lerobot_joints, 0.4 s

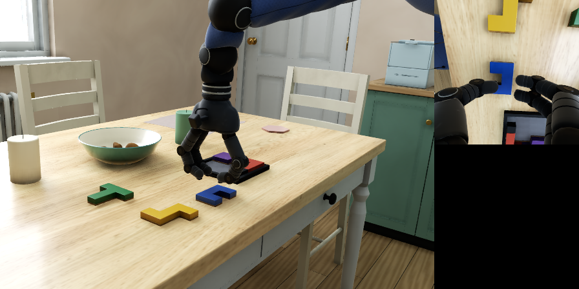R joints 114 10 -110 99 -72 20 164, 727 93 44, 0 0 -100, 97 23 0, 29, tips 0 -27 159, 15 25 160, -15 25 160. Torso joints 465. Base. Camera 56 684 371, 72 -64 -27, -65 -75 5
{"j1.pos": 113.6, "j2.pos": 10.4, "j3.pos": -109.9, "j4.pos": 98.5, "j5.pos": -71.6, "j6.pos": 20.3, "j7.pos": 164.3, "grip.pos": 19, "thumb_x.pos": 0.0, "thumb_y.pos": -26.7, "thumb_z.pos": 158.8, "index_x.pos": 15.2, "index_y.pos": 25.1, "index_z.pos": 160.2, "middle_x.pos": -15.2, "middle_y.pos": 25.1, "middle_z.pos": 160.1, "t1.pos": 465.4, "forward.pos": 0.0, "left.pos": 0.0, "turn_left.pos": 0.0}

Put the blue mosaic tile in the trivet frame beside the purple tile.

{"j1.pos": 113.1, "j2.pos": 10.5, "j3.pos": -110.0, "j4.pos": 98.5, "j5.pos": -71.4, "j6.pos": 19.7, "j7.pos": 164.2, "grip.pos": 19, "thumb_x.pos": 0.0, "thumb_y.pos": -26.5, "thumb_z.pos": 158.7, "index_x.pos": 15.2, "index_y.pos": 25.1, "index_z.pos": 160.7, "middle_x.pos": -15.2, "middle_y.pos": 25.1, "middle_z.pos": 160.6, "t1.pos": 465.4, "forward.pos": 0.0, "left.pos": 0.1, "turn_left.pos": 0.0}
